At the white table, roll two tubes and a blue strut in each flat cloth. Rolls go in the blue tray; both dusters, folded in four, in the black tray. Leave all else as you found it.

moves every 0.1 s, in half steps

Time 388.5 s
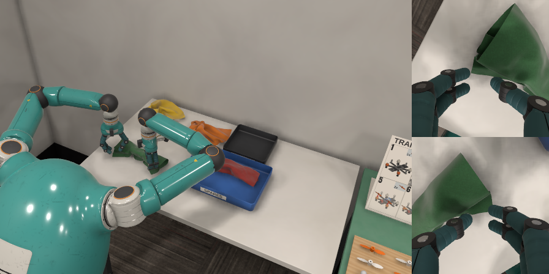C539 R460780544500600500540500408021t500481645i512518647m488518647e518729498 L421781564500600500600500509027t500522645i512478647m488478646e348729582

R501514502502482501500 L503510503500528500500
R503516503502484501500 L503512503500526500500
R503516503500488500500 L505514504500524500500
R501516504 L505518504500516500500
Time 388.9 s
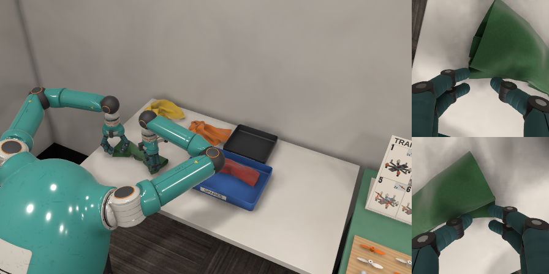C539 R460783544500600500551500414021t500481645i512518647m488519647e518732498 L422783565500600500599500489027t500522645i512478647m488478646e349730582

R501516504500498500500 L505520505
R501510504 L503514505
hold
R500500500
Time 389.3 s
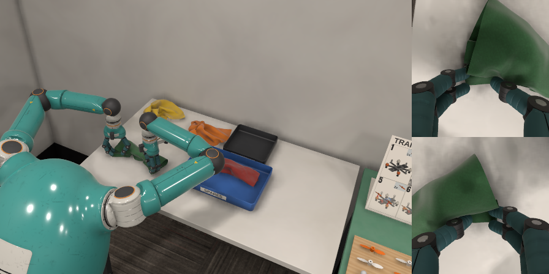C539 R460785545500600500552500414021t500481645i512518647m488519647e518733498 L423786566500600500599500486027t500522645i512478647m488478646e349732582

hold
hold
R500504500 L500504500
R500508500 L500508500
R500510500 L500510500
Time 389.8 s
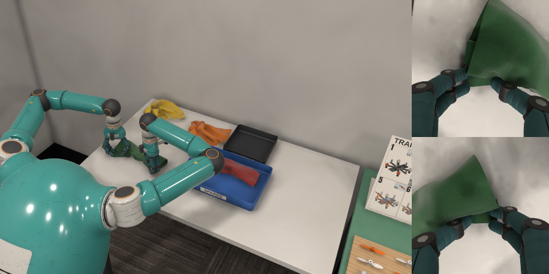C539 R460786545500600500552500414021t500481645i512518647m488519647e518733498 L423787566500600500599500487027t500522645i512478647m488478646e349733582

R500510500 L500508500
R500510500 L500508500
hold
R500508500
L500506500t500501501m500500501
R500506500
hold
L500506500
hold
L500504500
hold
Lm500499500
Rt500499500
Rt500503500i500496500m500496500 Lt500496500i500504500m500504500
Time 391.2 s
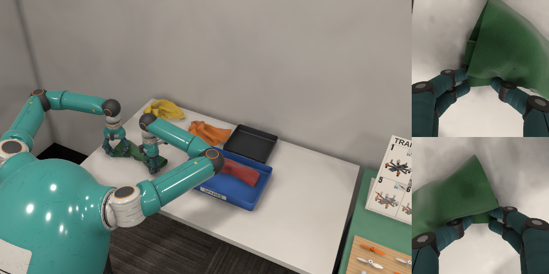C539 R460786545500600501552500414020t500481645i512518646m488518646e518733498 L423787566500600500599500486026t500522646i512478647m488479647e349733582

Rt500504500i500495500m500495500 L502506501t500495500i500505500m500505500
R499506502t500504500 Lt500495500i500505500
R497506503t500504500i500496500m500495500 L502506501t500495500i500505500m500505500
Rt500504500i500496500m500496500 L504506499t500495500i500505500m500505500
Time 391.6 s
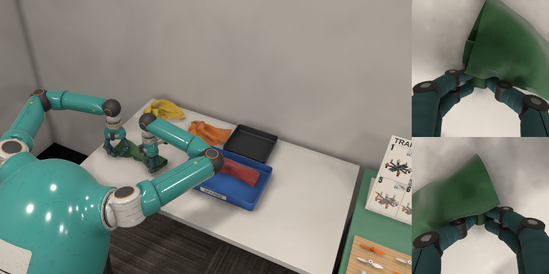C539 R460786545500600501552501414010t500486645i512513646m488512646e518734498 L423787566500600500599500486014t500516645i512484646m488485646e350733582

R499506502t500504500i500496500m500496500 Lt500495500i500505500
R499506502t500504500i500496500m500496500 L502506501t500495500i500505500m500504500
R499506504t500504501i500496501m500496501 L504506501t500495500i500505500m500504500
Rt500503501i500496501m500496501 Lt500496500i500504500m500504500
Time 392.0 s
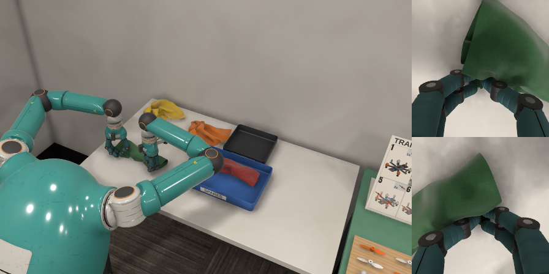C539 R460786546500600501552501414000t500491645i512508646m488508647e518734499 L424787566500600500599500487003t500510645i512490646m488490646e350733582

R499508502t500504500i500496500m500496500 L504506499t500496500i500504500m500504500
R500508500t500505500i500495500m500495500 Lt500496500i500504500m500504500
Rt500505500i500495500m500494500 Lt500496500i500504500m500504500
R500506500t500499500i500495500 Lt500496500i500504500m500504500
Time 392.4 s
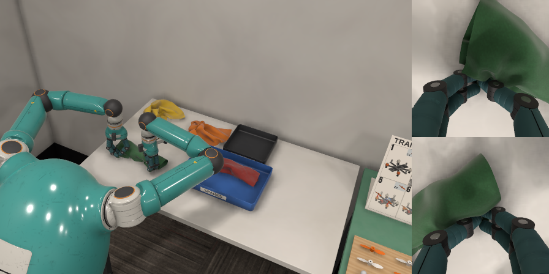C539 R460786546500600501552501414000t500493646i512505648m488505648e518734499 L424787565500600500599500487000t500506645i512493647m488493647e351733582

Rt500507497i500495497m500494497 Lt500498500i500505500m500505500
Rt500517491i500487493m500486493 L500506500t500501500i500506500m500505500
R500506500t500527485i500481489m500480489 L500506500i500501500m500506500
Rt500528483i500479488m500479488 Lt500493497i500505497m500505497
Lt500482492i500512494m500511494
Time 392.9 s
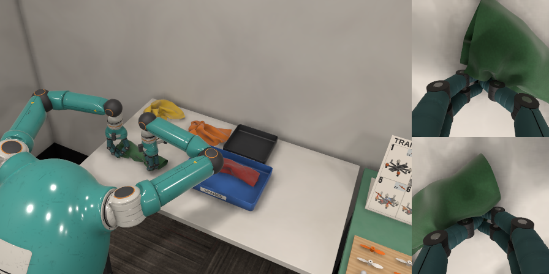C539 R460786546500600501552501414000t500494645i512504646m488502646e517734499 L424787565500600500599500487000t500508646i512495647m488496647e351733582

Rt500526484i500479489 Lt500474485i500519489m500517489
Lt500473484i500521489m500520489
L500504500
hold
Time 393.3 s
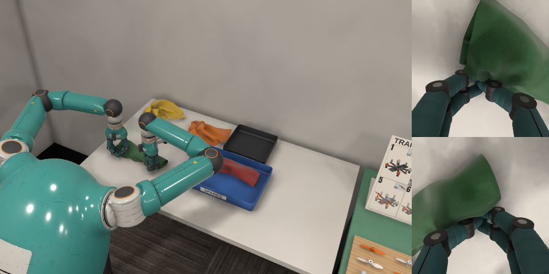C539 R460786546500600501552501414000t500495645i512504646m488502646e518734499 L424787565500600500599500487000t500504645i512495646m488497646e351733582

hold
Lt500476485m500518490
hold
hold
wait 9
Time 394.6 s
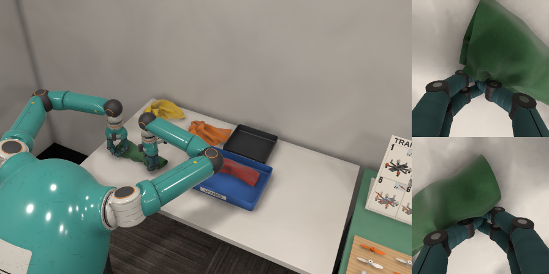C539 R460786546500600501552501414000t500495645i512504646m488502646e518734499 L424787566500600500599500487000t500504645i512495646m488498646e351733582

hold
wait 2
R499500498498502499500 L499498498500498500500
R497494495498504499500 L498492493499496502500
R498488493498508499500 L496484493499494502500
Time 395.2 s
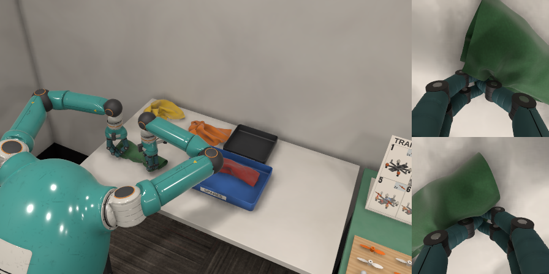C539 R459785545500600500550500413000t500495645i512504646m488502646e517733499 L424786565499600500599501489000t500504645i512495647m488498646e351732582

R498484493500508500500 L494482490500492500500
R497482495500510500500 L494482492500490500500
R497482495500512500500 L495482495500486500500
R498482493498514499500 L495482495500484500500
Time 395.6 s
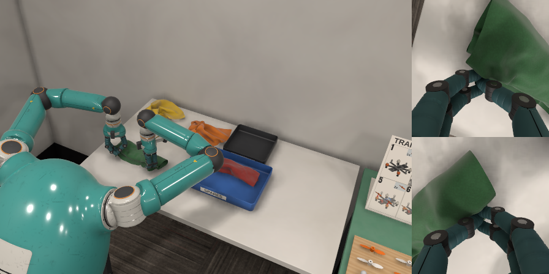C539 R459781544500600500543500410000t500495645i512504647m488502646e517731499 L423782563500600500600500498000t500504645i512495646m488498646e351730582

R500482494498514499500 L493482494500482500500
R501480496500516500500 L493482496500480500500
R502480494500518500500 L494482498500480500500
R503480497500518500500 L496482501500480500500
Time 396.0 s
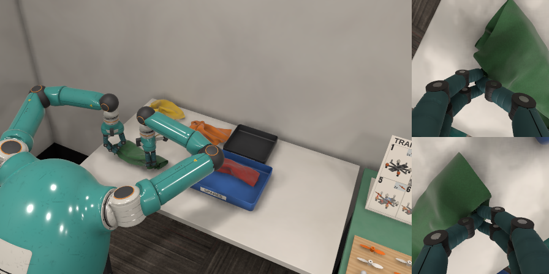C539 R459777543500600499531499405000t500495645i512504647m488502646e518729499 L422778562500600500599500512000t500503645i512495646m488499645e350728582

R504480499500516500500 L498482501498480499500
R504480501500516500500 L499482504500480500500
R503480503500516500500 L498480506500480500500
R505482504500516500500 L500480508500482500500
